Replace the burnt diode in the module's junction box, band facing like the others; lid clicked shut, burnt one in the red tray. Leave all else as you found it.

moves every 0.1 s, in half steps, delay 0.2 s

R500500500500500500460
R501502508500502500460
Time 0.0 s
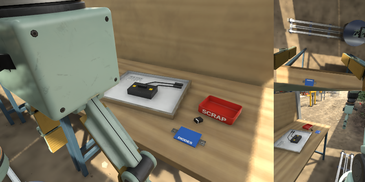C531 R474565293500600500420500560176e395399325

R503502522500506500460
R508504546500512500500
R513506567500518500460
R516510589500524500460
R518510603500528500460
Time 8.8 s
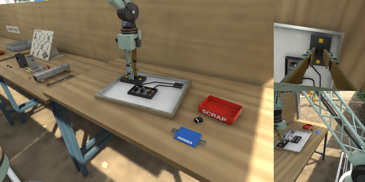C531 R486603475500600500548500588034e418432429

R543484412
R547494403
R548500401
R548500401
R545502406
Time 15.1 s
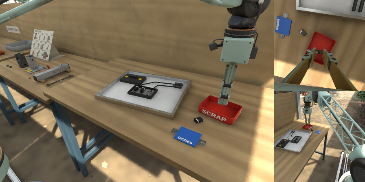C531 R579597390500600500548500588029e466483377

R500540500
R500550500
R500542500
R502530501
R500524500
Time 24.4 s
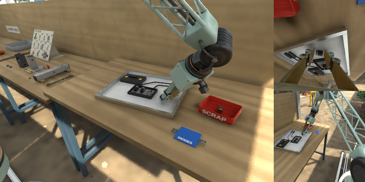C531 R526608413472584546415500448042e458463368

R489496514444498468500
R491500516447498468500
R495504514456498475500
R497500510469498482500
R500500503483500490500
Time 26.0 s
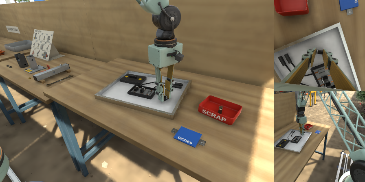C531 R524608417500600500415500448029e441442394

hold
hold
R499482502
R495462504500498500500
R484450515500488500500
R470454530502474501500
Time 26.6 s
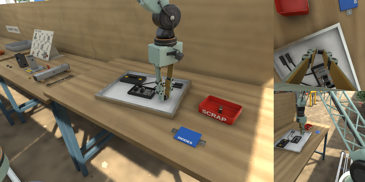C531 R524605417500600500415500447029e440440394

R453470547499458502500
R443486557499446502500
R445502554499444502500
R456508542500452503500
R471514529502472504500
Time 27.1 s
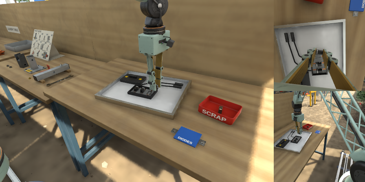C531 R511598429501600499442500419029e430431401

R481520518
R491514508
hold
hold
hold
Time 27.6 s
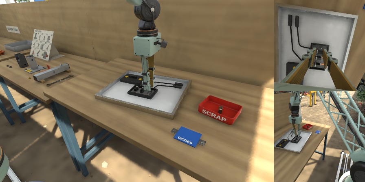C531 R507601433500600500452500412029e430432404

hold
R500504500
R500508500
R500512500
R500512500
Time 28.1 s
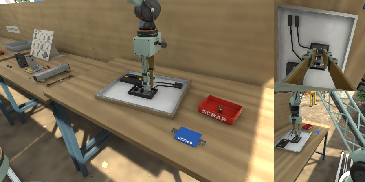C531 R507602433499600500452500412029e430432404

R500512500
R500510500
R500510500
R500512500
R500514500
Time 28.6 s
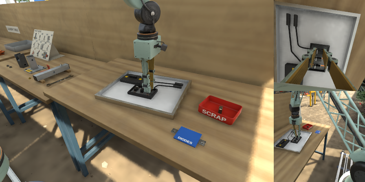C531 R507605433499600500452500412029e432434404

R500512500
R500510500
R500510500
R500516500
R499520502
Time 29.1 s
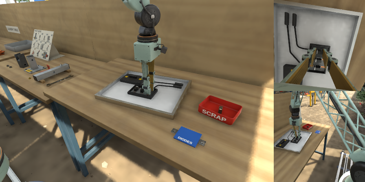C531 R507607433500600500452500412029e433435405

R499524502
R500528500500500500500
R500534500
R502502501
hold
R500502500
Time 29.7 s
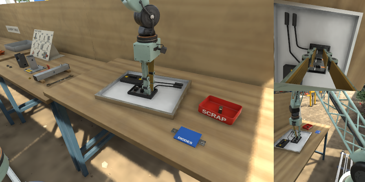C531 R507607433500600500452500412029e432435405

hold
hold
hold
R500500500
R500498500
hold
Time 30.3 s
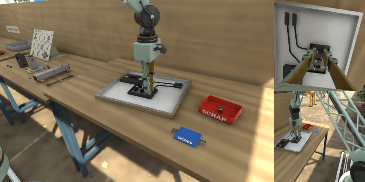C531 R507607433500600500452500412029e432435405

hold
R500498500500500500511
hold
hold
hold
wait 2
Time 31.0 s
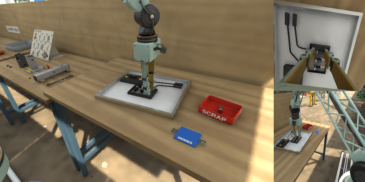C531 R507607433500600500452500412040e432435405

R499488502
R498468503
R490452520500500500494
R477450548
R464462575
R455482591
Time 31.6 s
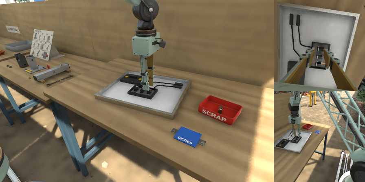C531 R505599438500600500452501412034e427430406

R453498597
R453502600
R453500597
R456502592
R464506575
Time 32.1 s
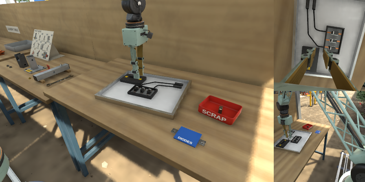C531 R492596463501600499452499412034e419429421

R476514552
R487516528
hold
hold
hold
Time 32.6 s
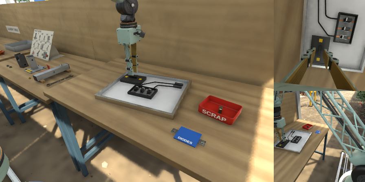C531 R486599475500600499452499412034e416431429

hold
R498514499
R500528497
R501534498
R500526500
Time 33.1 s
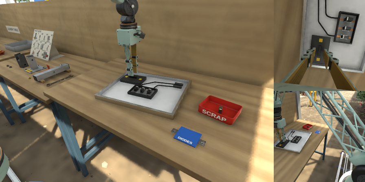C531 R486602475500600500452500412034e417432429

R500512500
R500506500
hold
R500500500500500500466
hold
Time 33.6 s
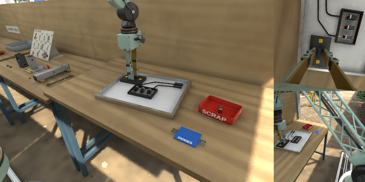C531 R486605475500600500452500412034e419434430

hold
hold
hold
hold
hold
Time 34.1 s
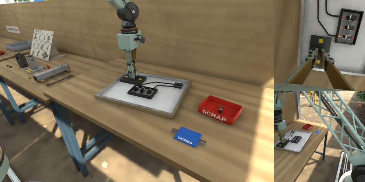C531 R486605475500600500452500412011e419434430

hold
R500480500
R501460496
R508448476
R517454453
R525472426
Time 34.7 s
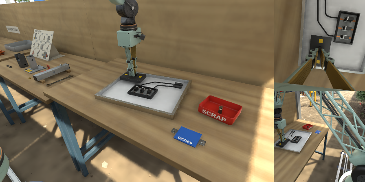C531 R486598473501600500452500412011e416430427

R530488410
R533500402
R533502402
R530500410
R525504419
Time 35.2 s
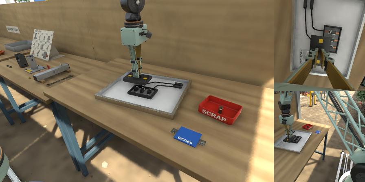C531 R495595450500600501452501412011e421426412

R518514446
R510522473
R503518492
hold
hold
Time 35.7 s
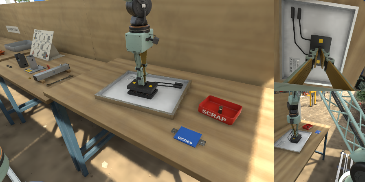C531 R499598437500600500452500412011e425427406

hold
hold
R501504498
R501510498
R500512500
R500512500
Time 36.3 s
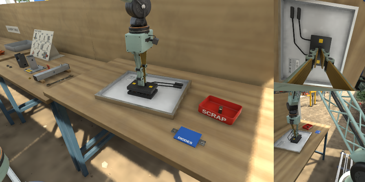C531 R499599437500600500452500412011e425428406

R500510500
R500512500
R500510500
R500512500
R502518501
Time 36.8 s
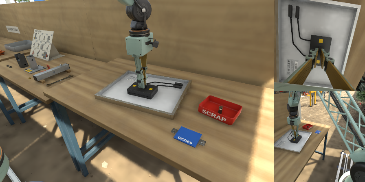C531 R499602437500600500452500412011e426429407

R500522500
R500526500
R502500501
hold
hold
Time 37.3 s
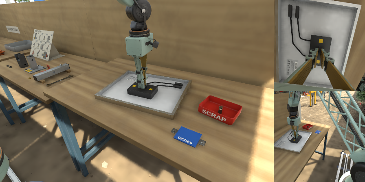C531 R499602437500600500452500412011e426429407

hold
hold
hold
R500498500
hold
hold
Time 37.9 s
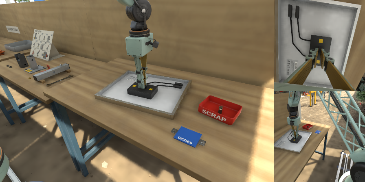C531 R499602437500600500452500412011e426429407

R500498500500500500523
hold
hold
R500498500
hold
hold
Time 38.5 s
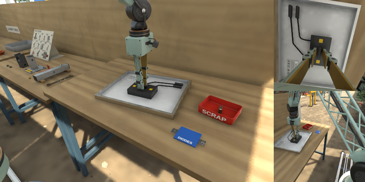C531 R499602437500600500452500412034e426429407

R500488500
R500470500
R500444500500500500531
R500422500
R500412500
R500414500
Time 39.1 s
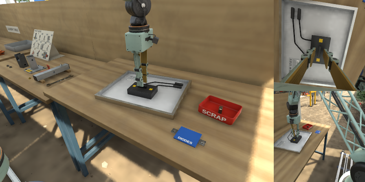C531 R499593437500600500452500412036e421423405

R500432500
R500452500
R500472500
R500490500
hold
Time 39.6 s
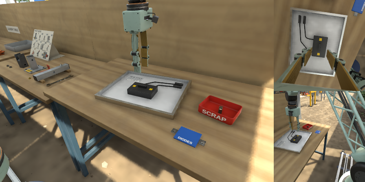C531 R499575437501600500452501412065e414415402

hold
hold
hold
R500500500
hold
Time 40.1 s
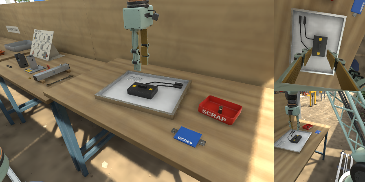C531 R499574437500600500452500412065e414415402

hold
hold
hold
hold
hold
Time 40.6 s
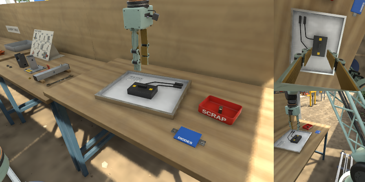C531 R499574437500600500452500412065e414415402

done
